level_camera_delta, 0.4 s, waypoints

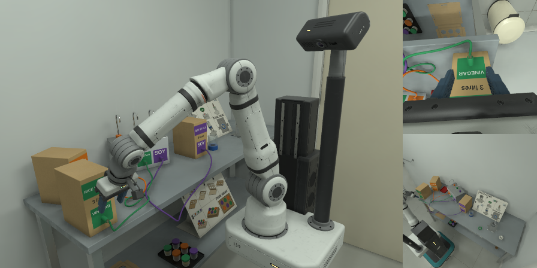R -292 432 732, -40 86 31, -60 0 -80, 57. Base. Camera 1370, -1 29 96, 100 4 0

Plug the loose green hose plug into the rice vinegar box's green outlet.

R529460483499500500553 B500500500
